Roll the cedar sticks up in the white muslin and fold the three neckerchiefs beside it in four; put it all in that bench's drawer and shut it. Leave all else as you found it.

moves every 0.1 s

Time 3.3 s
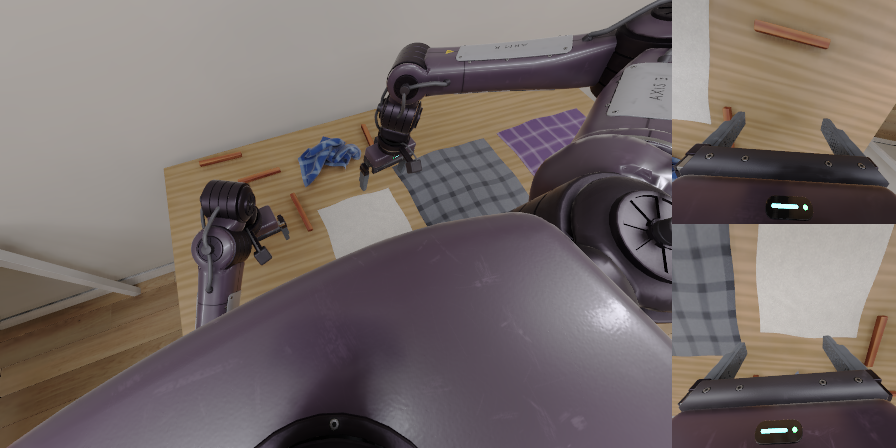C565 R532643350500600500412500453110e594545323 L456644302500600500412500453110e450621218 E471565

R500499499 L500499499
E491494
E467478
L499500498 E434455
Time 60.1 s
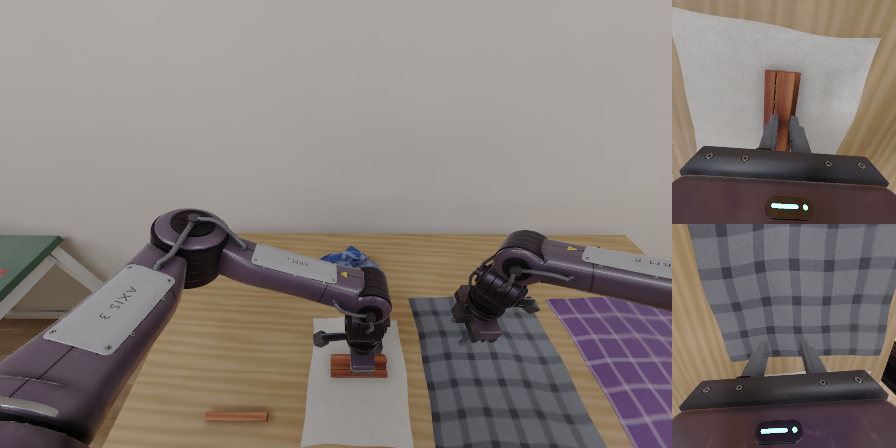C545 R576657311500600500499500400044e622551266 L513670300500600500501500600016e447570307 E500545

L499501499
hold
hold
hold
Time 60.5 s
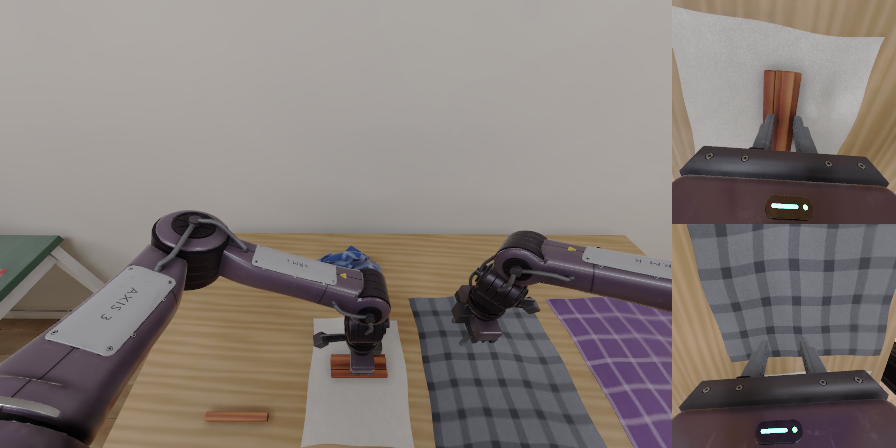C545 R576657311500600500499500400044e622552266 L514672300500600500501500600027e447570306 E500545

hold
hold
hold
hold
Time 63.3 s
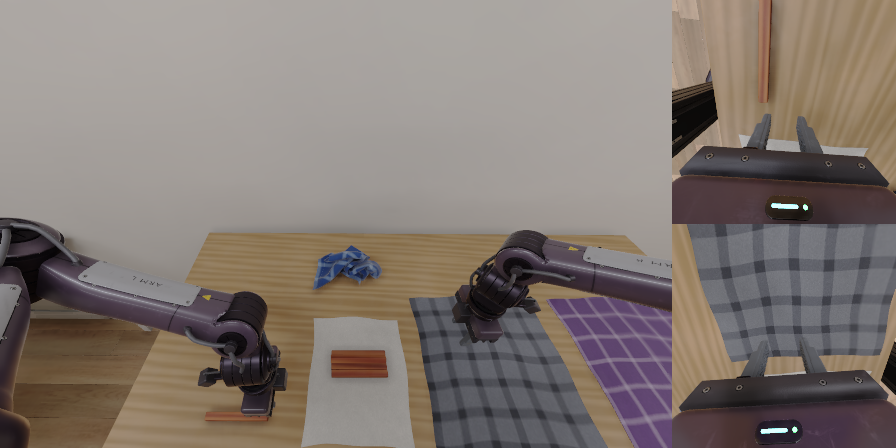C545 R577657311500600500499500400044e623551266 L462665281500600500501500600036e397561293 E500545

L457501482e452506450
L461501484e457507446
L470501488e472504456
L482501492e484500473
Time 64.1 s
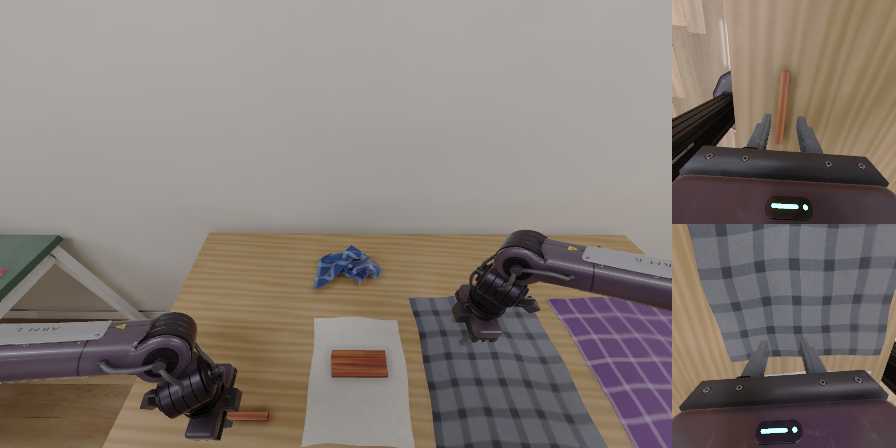C545 R577657311500600500499500400044e623551266 L444666274500600500501500600036e377562268 E500545

L500505498
L500510498
L500516499501501500500
L500520499501501500497
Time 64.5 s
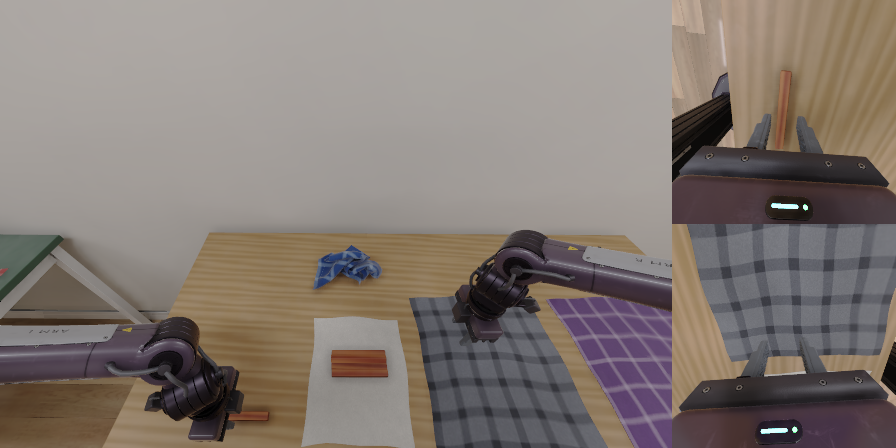C545 R577657311500600500499500400044e623552266 L444670274500600500501500600036e378564269 E500545

L500518498
L500513498500501500500
L500506498
hold
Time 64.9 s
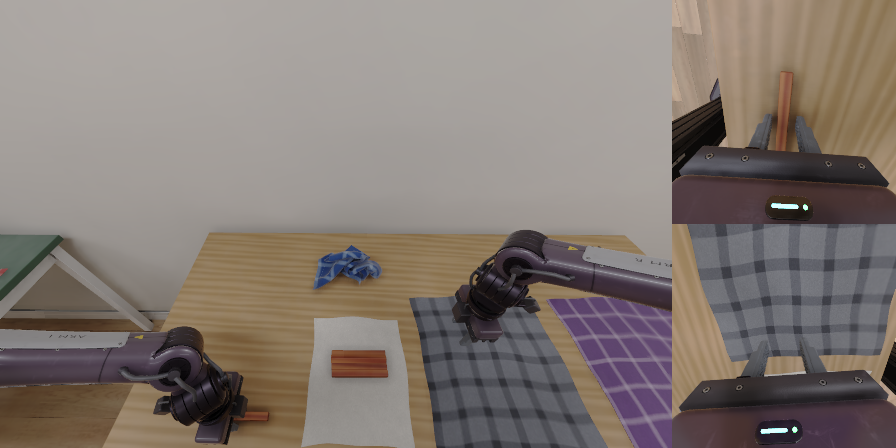C545 R577657311500600500499500400044e623551266 L444676274500600500503500600033e379567270 E500545

hold
L500500499500500500495
hold
L499500499500500500495
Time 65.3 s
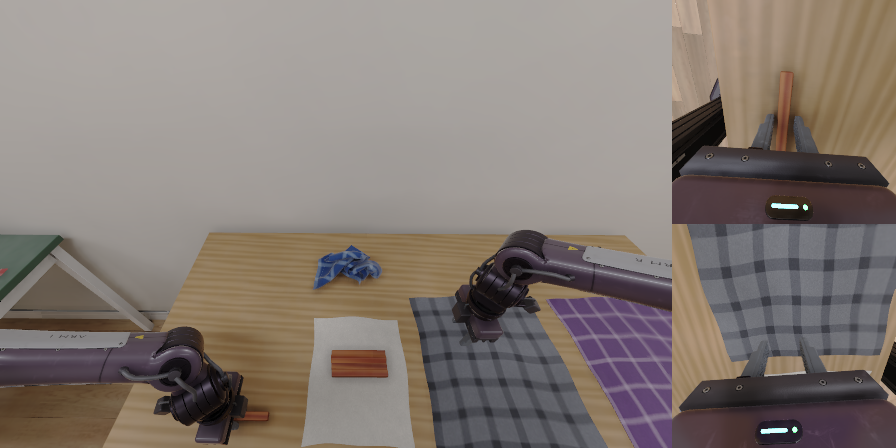C545 R577657311500600500499500400044e623552266 L444677274500600500502500600028e379567270 E500545

hold
L500499499500499500495
hold
L500500499500500500495
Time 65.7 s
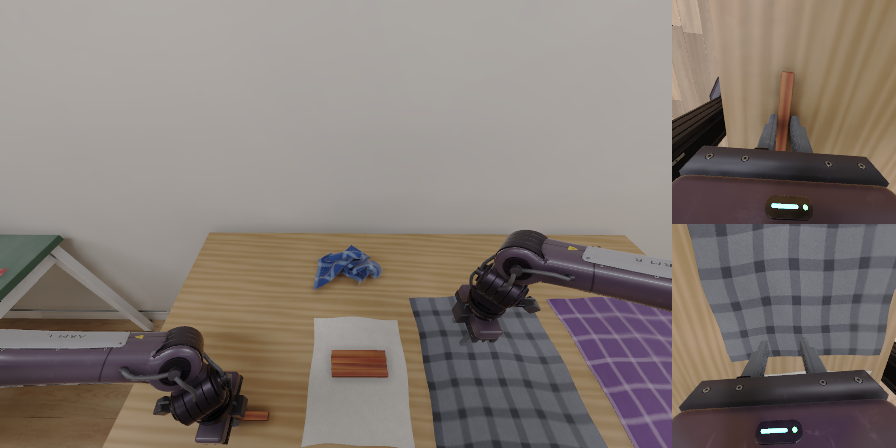C545 R577657311500600500499500400044e623552266 L444676274500600500502500600019e379567270 E500545

hold
L500500499500500500495
hold
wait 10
L501494500
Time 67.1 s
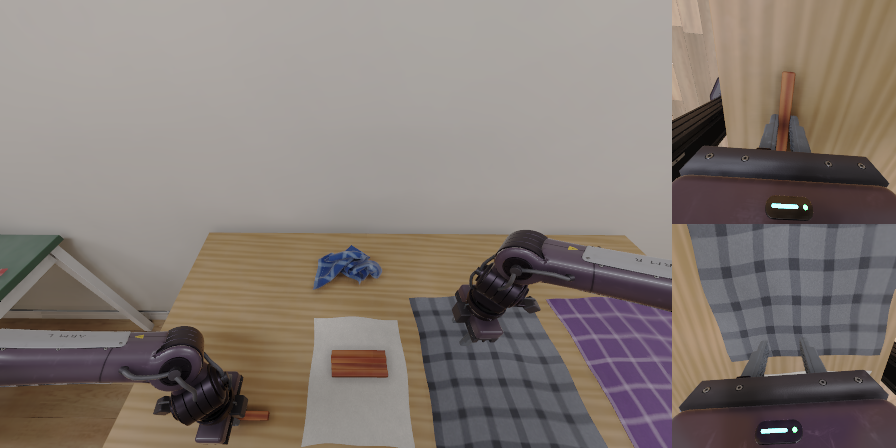C545 R577657311500600500499500400044e623551266 L444676273500600500502500600015e379567270 E500545

L503487500
L508480503
L516476507
L528483511e525500536
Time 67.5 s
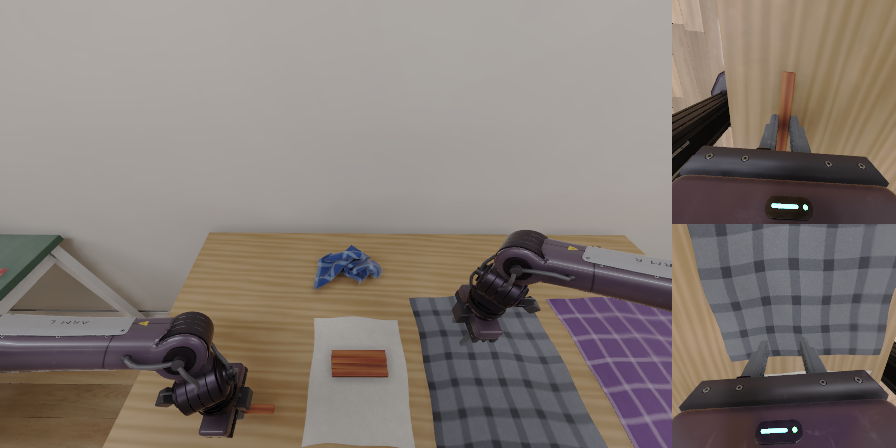C545 R577657311500600500499500400044e623552266 L448668275500600500502500600015e381566274 E500545

L539492516e537505547
L543497518e543509544
L543498517e543508537
L543498516
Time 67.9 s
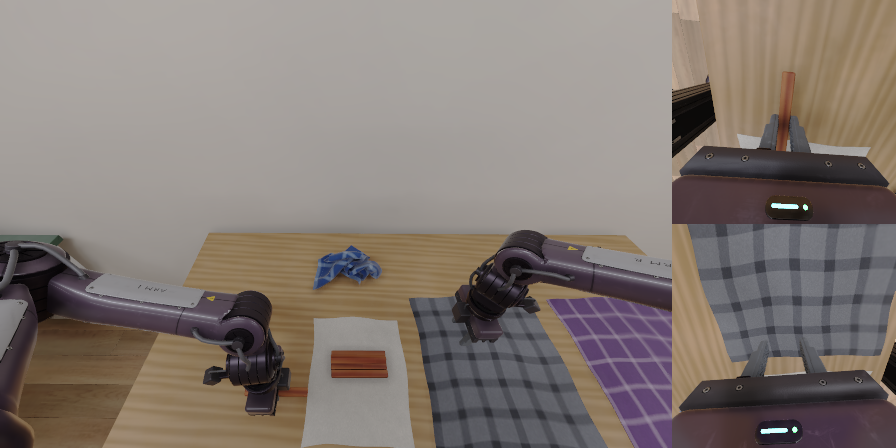C545 R576657311500600500499500400044e623551266 L469666283500600500502500600015e399569292 E500545

L542498516501499500500
L539498515
L534498514e535498517
L524499510500500499500e526491513
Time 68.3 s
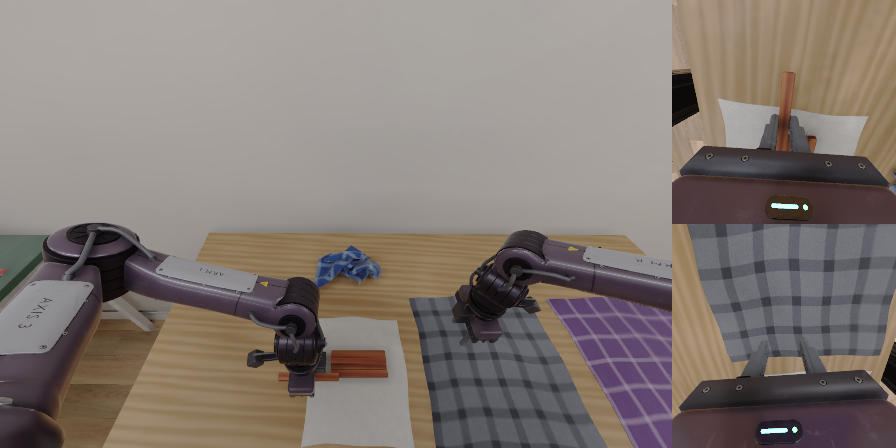C545 R576657311500600500499500400044e623551266 L484666290499600500501500600015e417570302 E500545

L514499506e517491508
L505499502
hold
hold
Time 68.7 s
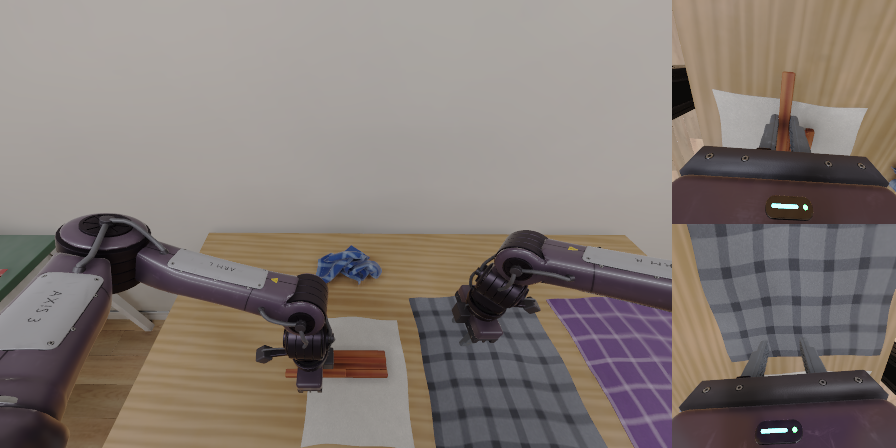C545 R576657311500600500499500400044e623551266 L488666291500600500501500600015e421568304 E500545

hold
L500500499
hold
L503499500
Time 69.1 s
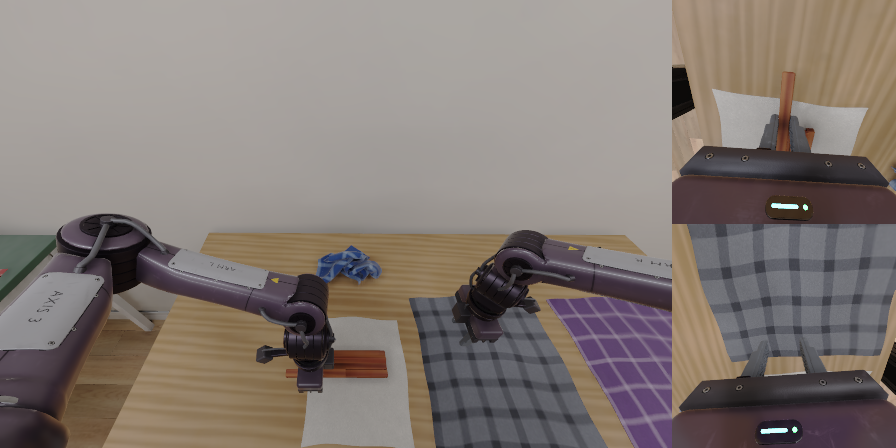C545 R576657311500600500499500400044e623551266 L488666291500600500501500600015e421568304 E500545

L508499500
L517499501
L529499503
L538499505e542497508
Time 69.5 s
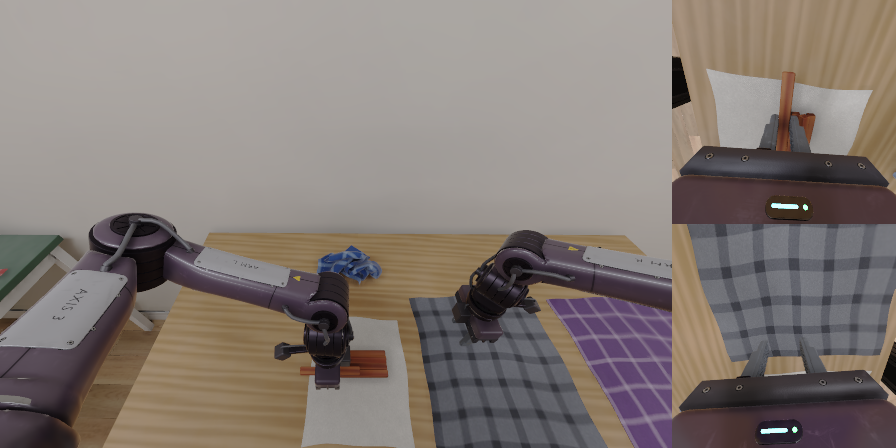C545 R577657311500600500499500400044e623551266 L499666293500600500501500600015e429570305 E500545

L543498506e547489508
L539500506e542496503
L527505503e528505499
L514509502e516506498
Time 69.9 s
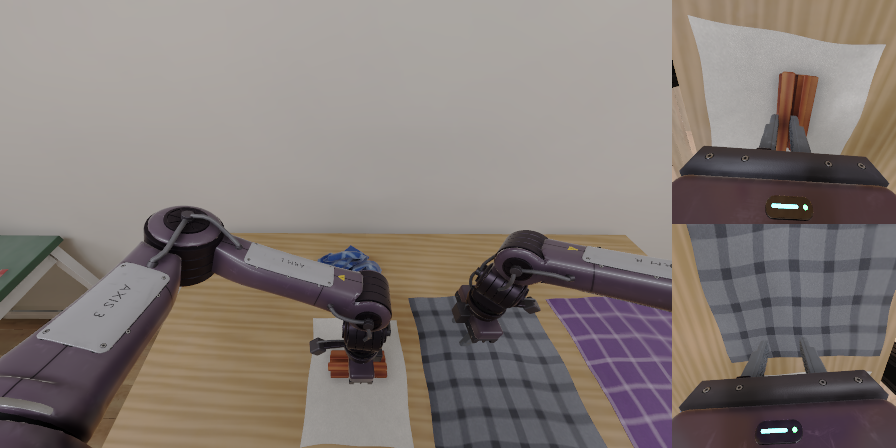C545 R576657311500600500499500400044e622551266 L512667295499600500501500600015e445568307 E500545

L504510501
L499508500500500500510
L499503500500500500507
hold
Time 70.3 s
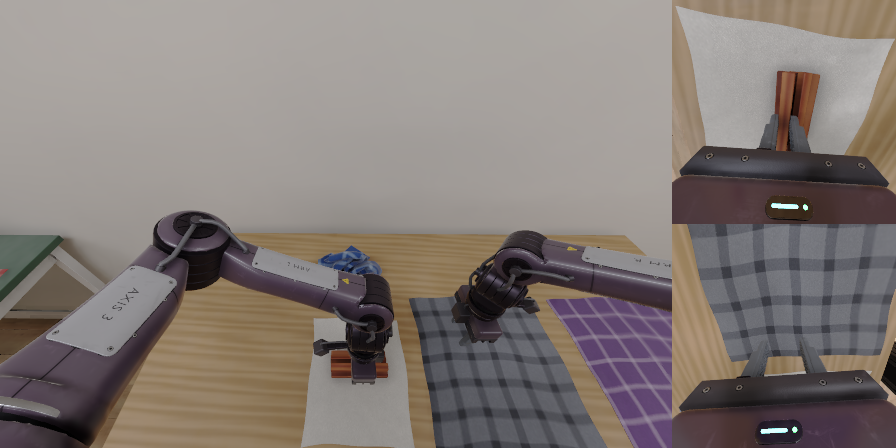C545 R576657311500600500499500400044e623552266 L514670295500600500501500600015e448570306 E500545

hold
hold
hold
hold
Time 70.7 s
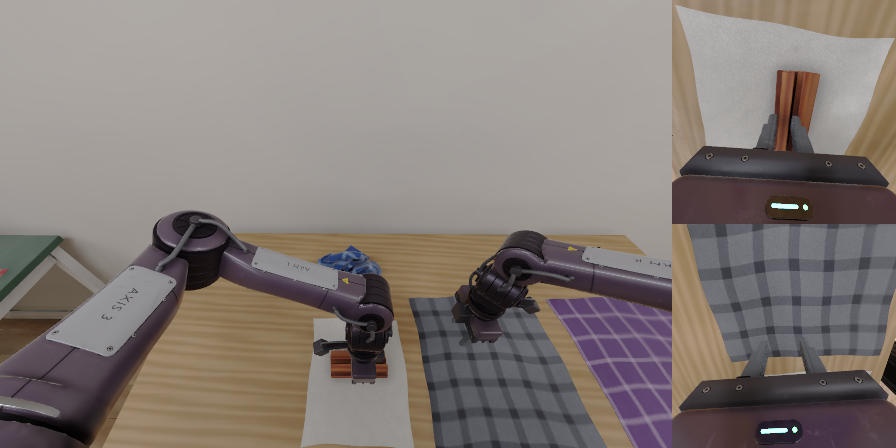C545 R576657311500600500499500400044e622552266 L514670296500600500501500600023e448570306 E500545

hold
hold
hold
hold
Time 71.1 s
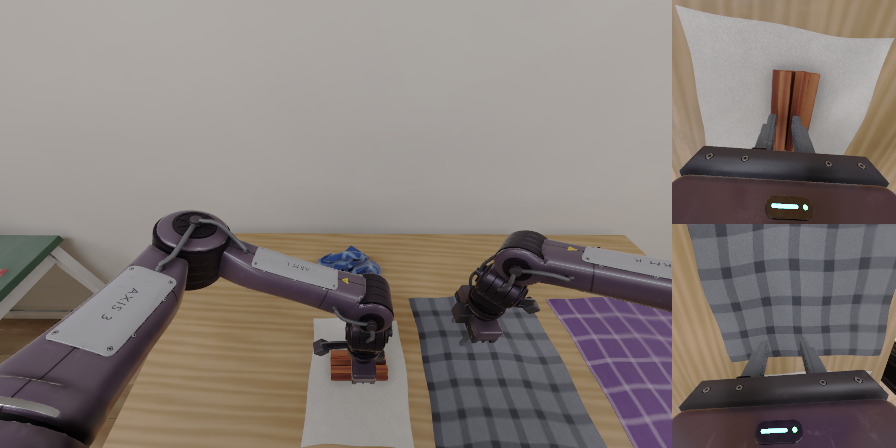C545 R576657311500600500499500400044e622552266 L514670296500600500501500600022e448570306 E500545

hold
hold
hold
hold
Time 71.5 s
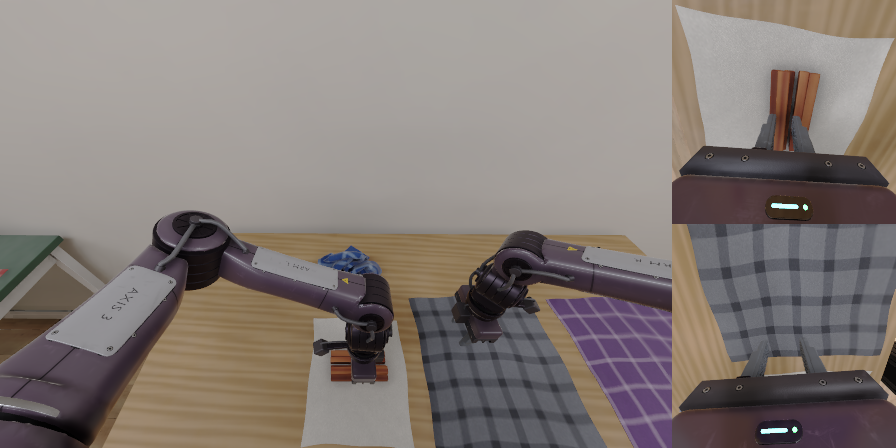C545 R576657311500600500499500400044e622552266 L514670296500600500501500600022e448570306 E500545

hold
L499499498
hold
L498499499
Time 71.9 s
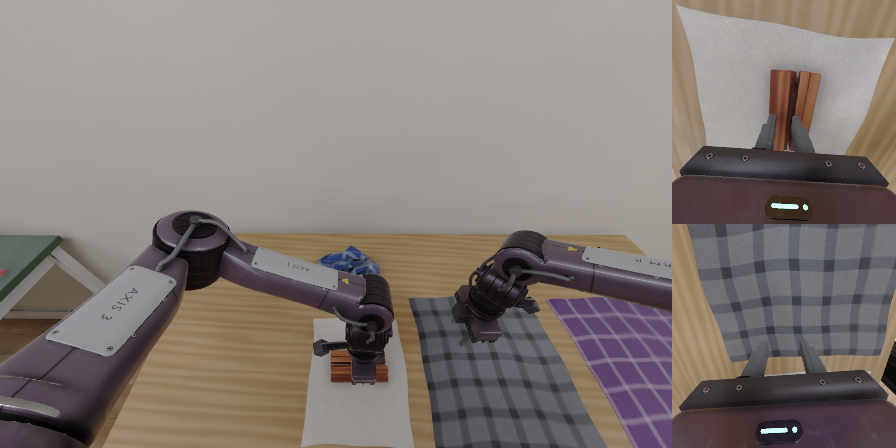C545 R576657311500600500499500400044e622552266 L514670295500600500501500600022e448570306 E500545

hold
hold
hold
L500494499
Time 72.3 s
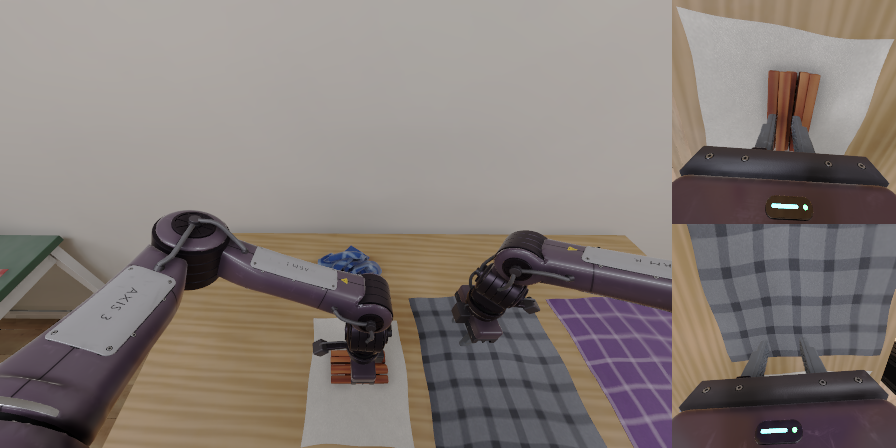C545 R576657311500600500499500400044e622552266 L514670295500600500501500600022e448570306 E500545

L498489499501500500503
L490484502
L481481505500500500507
L470486509
